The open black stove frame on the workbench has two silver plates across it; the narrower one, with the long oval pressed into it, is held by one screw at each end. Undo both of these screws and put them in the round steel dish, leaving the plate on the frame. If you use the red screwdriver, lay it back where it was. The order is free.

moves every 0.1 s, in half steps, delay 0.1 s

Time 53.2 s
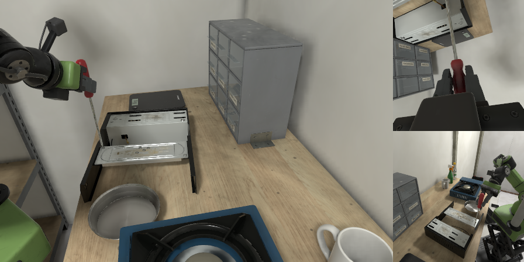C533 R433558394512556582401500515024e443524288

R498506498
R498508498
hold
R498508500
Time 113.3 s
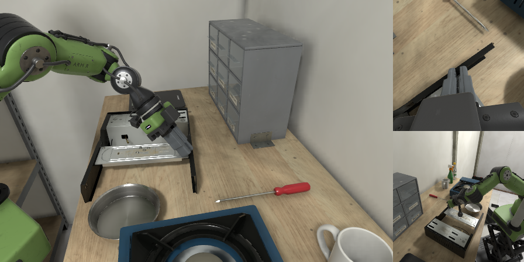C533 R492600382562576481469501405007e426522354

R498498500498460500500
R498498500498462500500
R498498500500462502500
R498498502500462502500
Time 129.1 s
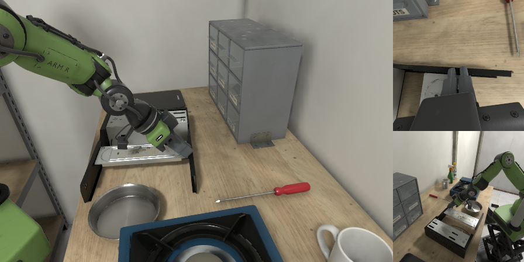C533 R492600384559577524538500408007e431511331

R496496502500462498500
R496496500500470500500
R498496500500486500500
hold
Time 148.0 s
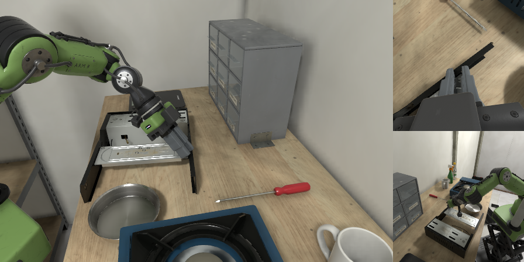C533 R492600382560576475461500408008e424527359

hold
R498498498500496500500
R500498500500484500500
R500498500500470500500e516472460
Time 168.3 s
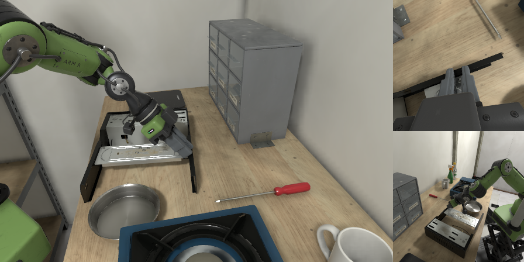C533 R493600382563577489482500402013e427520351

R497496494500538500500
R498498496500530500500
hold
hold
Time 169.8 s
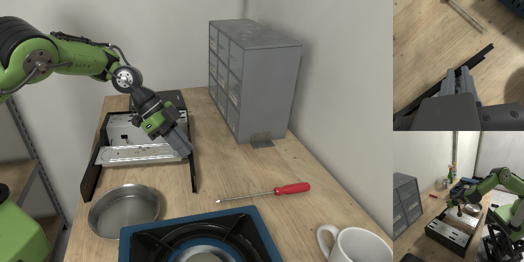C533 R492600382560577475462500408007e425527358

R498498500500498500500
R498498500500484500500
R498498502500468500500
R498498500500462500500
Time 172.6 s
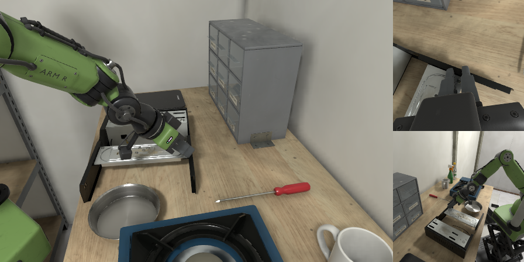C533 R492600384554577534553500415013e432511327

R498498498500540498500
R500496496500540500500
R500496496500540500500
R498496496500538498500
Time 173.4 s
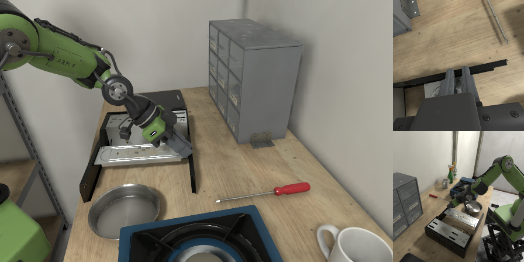C533 R493600383564577498496501400013e428517347

R498498496498538500500
R498498496500538500500
R498498496500536498500
R498498496500524498500
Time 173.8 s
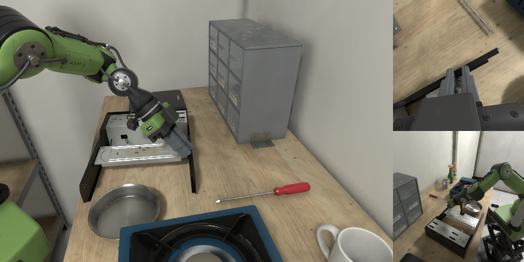C533 R493600382560577480468500405013e425525357

hold
hold
hold
R498498500500498500487
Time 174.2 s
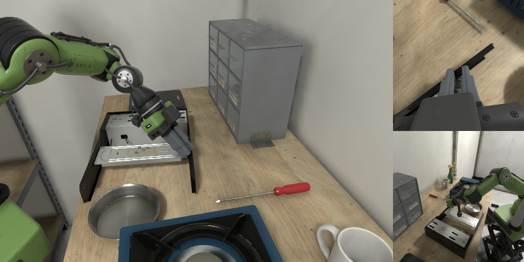C533 R492600382559577475461500408013e425527358

hold
R498496498500500500500
hold
hold
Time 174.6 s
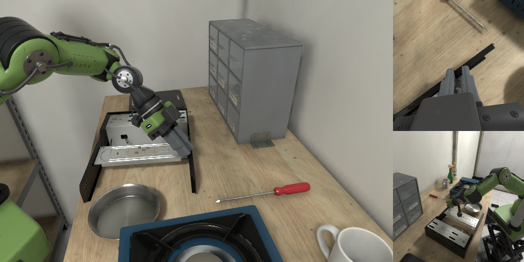C533 R492600382559577475462500408009e425527358

hold
R498498500500498500500
R498498500500484500500
R498498502500468500500
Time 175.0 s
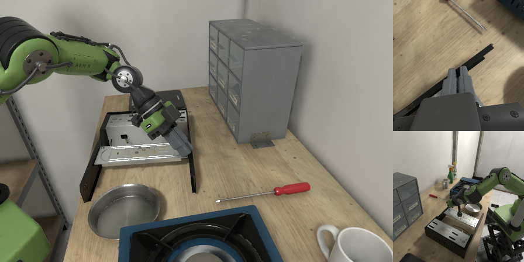C533 R492600382560577476463500407007e425525357

R498498500500462500500
R498498500500462500500
R498498500500462502500
R496498500500462502500
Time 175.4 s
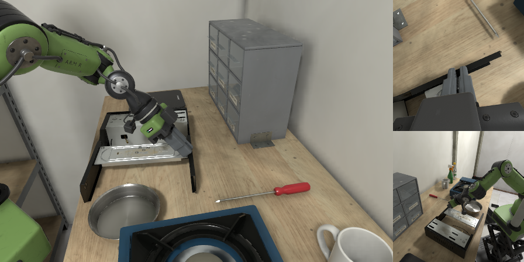C533 R493600383564576495491500400007e427517346

R496498500500462500500
R498498500498462500500
R498498502498462500500
R498498500500462500500
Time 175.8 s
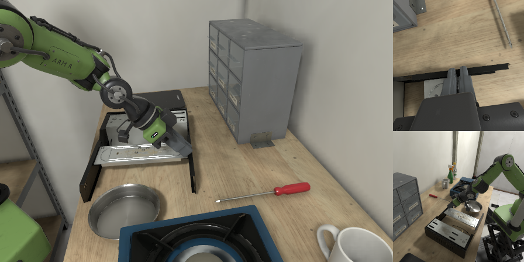C533 R492600383563577513520500402007e429512337

R498498500500460500500e518492452
R496498500498462500500
R496498500498462500500
R496498500498464500500
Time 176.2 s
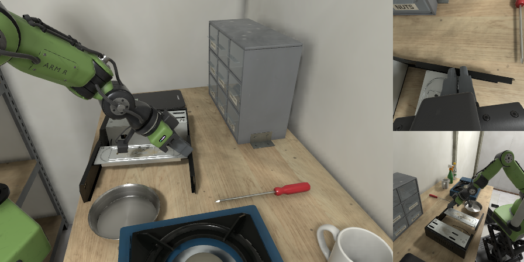C533 R492600384556577531548500412007e432510327

R498498498500478500500
hold
R500498498
hold
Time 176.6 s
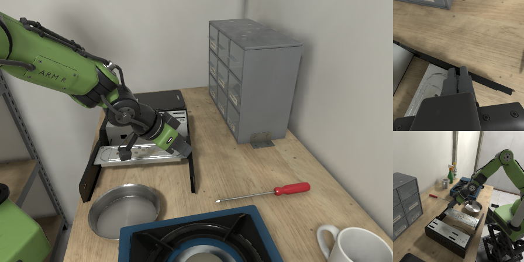C533 R492600384551576539560501420007e433510323

hold
hold
R500498498500500498510
R500498498500500498506
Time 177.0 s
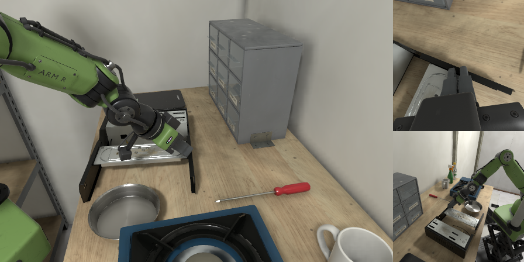C533 R492600384551577539560501420007e433510323

hold
hold
R498498500498508500500
R498498498500524500500
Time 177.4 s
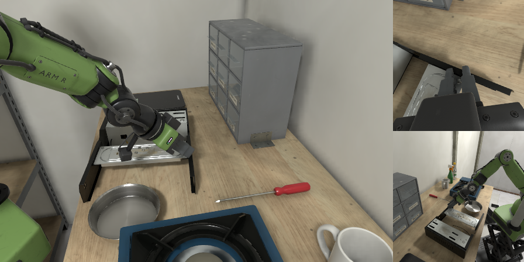C533 R492600384552576538559500419013e433510324

R498498498500536500500
R498498498500538500500
R498496496500538500500
R498496496500540500500
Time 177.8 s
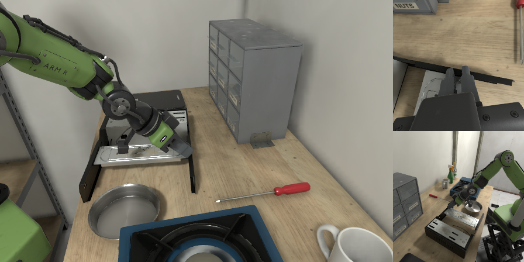C533 R492600384560577524537500407013e430511333

R500496496500540500500
R500498496500540500500
R498498496500538500500
R498496496500538498500
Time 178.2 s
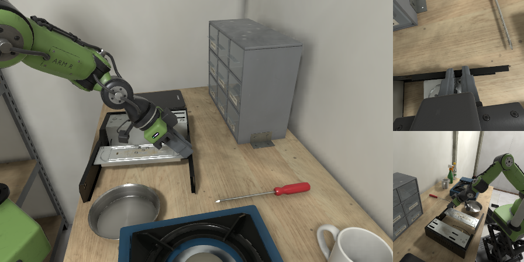C533 R493600383564577505508501400013e428515343

R498496496498540498500
R496498496498540500500
R498498496500538500500
R499498494500538500500
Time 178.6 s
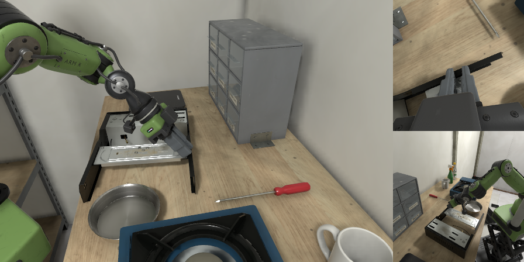C533 R492600382562577486478500402013e426522353

R498498496500530498500
R496498498500514498500
hold
hold
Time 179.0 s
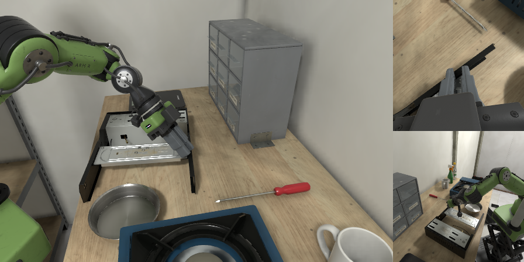C533 R492600382559577475462500408013e425526358

hold
R498498500500500500487
hold
hold
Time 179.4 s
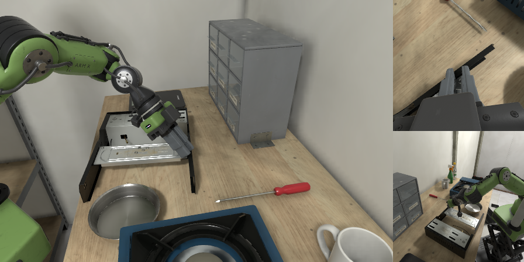C533 R492600382559577475462500408013e425527358

hold
hold
hold
R498496500500490500500
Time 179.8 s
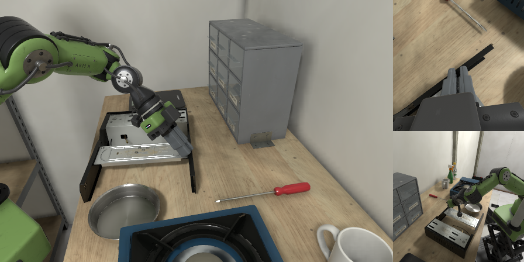C533 R492600382559577475462500408007e425527358

R500496500500476500500
R498496500500464500500
R498496500500462500500
R498496500500462500500
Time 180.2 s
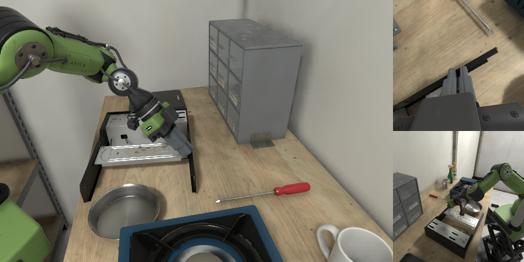C533 R492600382563576487481500402007e427519350

R498498502500462500500
R498498502500460500500
R498498500500462500500e516482452
R498498500498462500500
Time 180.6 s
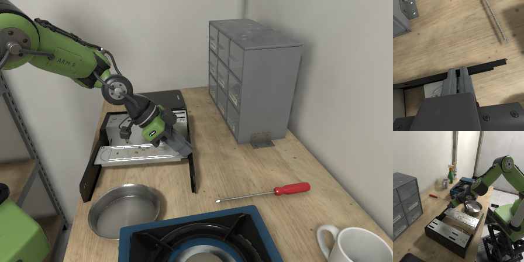C533 R492600383564576507510500401007e429514340

R498498500498462500500
R498498500500462500500
R498498500500462500500
R498498500498462500500
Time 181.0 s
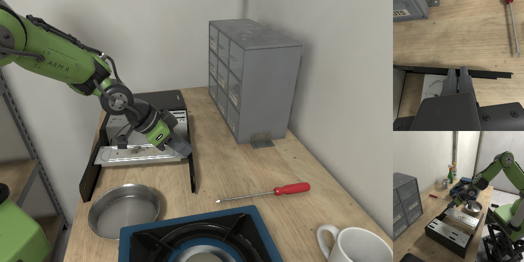C533 R492600384560576525538501408007e431511330

R498498500498462500500
R498496500500470500500
R498496498500484500500
hold
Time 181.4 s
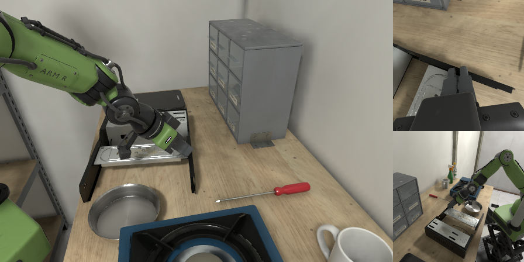C533 R492600384551577538559501420007e433511323

hold
R500496498500502498510
R500496498500502498506
R498496498500500500500
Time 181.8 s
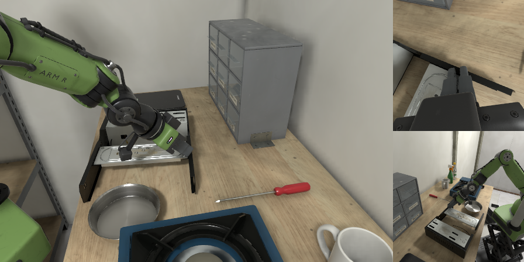C533 R492600384552577538560500420007e433511323

hold
hold
hold
R498498500500502500500
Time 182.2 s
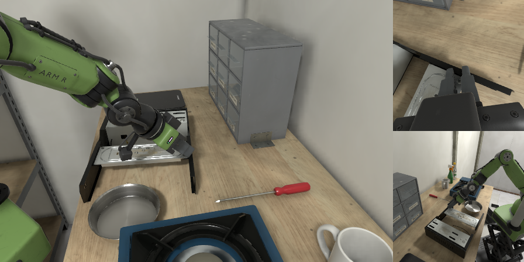C533 R492599384551577539560500420013e433510323

R498498500500516500500
R498498498500532500500
R498498498500538500500
R498498496498540500500
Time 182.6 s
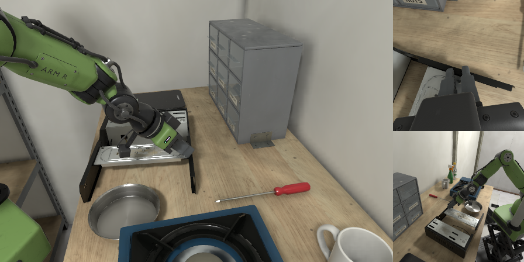C533 R492600384556577530547501412013e431511329

R499498494498540498500
R500496496500540498500
R498496496500538500500
R498498496500538500500
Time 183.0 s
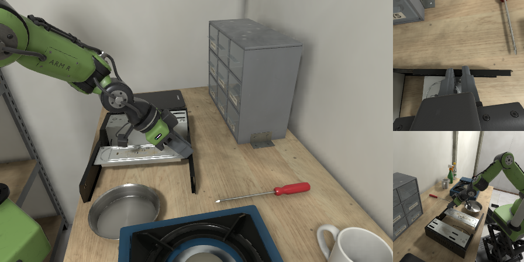C533 R493600383563577512519500402013e429513339

R497498494500540500500
R497498494498540500500
R498496496498538498500
R498498496500538498500
